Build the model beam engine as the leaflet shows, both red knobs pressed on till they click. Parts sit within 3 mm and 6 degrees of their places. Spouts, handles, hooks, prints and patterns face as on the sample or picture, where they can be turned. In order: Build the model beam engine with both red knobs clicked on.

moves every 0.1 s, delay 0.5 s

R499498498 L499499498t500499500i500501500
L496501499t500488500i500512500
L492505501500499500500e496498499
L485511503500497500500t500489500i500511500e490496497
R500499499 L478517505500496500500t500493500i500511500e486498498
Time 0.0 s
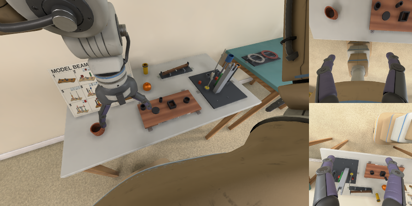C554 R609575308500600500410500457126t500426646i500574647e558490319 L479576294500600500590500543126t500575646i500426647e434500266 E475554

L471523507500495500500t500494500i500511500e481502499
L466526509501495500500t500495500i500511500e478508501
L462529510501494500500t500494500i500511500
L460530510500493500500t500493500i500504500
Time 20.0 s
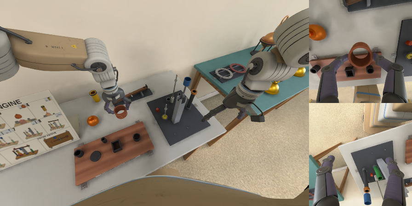C552 R570597305500600500400500493126t500426646i500574647e616510286 L459619333500600500595500531053t500536646i500465647e425523299 E497552

hold
L496499493
L491499487500499500500
L485499478500498500500
L481500471500497500500
L476500464500496500500
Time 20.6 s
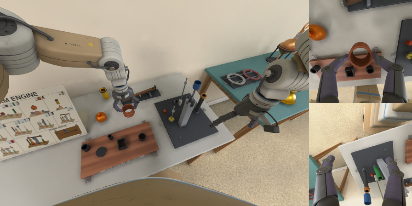C552 R574598300500600500400500499126t500426646i500574647e619510279 L465619335500600500597500526053t500536646i500465647e429523303 E500552

L472500457500495500500
L471500455500495500500
L472502455499496500500
L473505457499496500500
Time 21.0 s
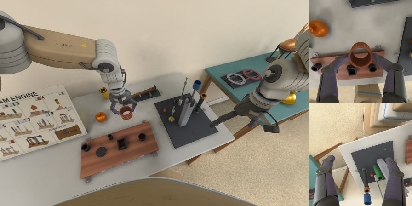C552 R574598300500600500400500499126t500426646i500574647e619510278 L462619330500600500596500527053t500536646i500465647e423522302 E500552

L473508457499496500500e472505489
L476511462499496500500e479507491
L480513469499496500500
L485516477500497500500
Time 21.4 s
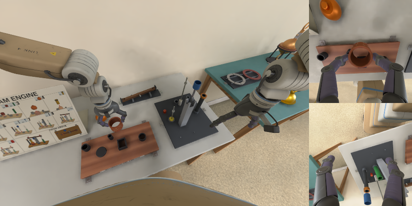C552 R574598300500600500400500499126t500426646i500574647e620510279 L451620313500600501594500534053t500536646i500465647e407521299 E500552

L490517484500498501500e491520498
R500499499 L495514492e496520500
L499510497e498516499
L500505499e498510500
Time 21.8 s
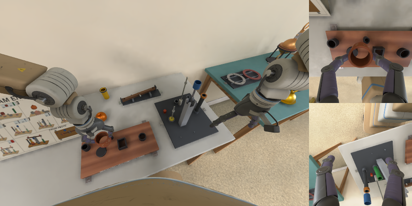C552 R574597301500600500400500499126t500426646i500574647e620510279 L440624295500600500592499539053t500536646i500465647e396523295 E500552

Le499503500
L500498499
hold
hold
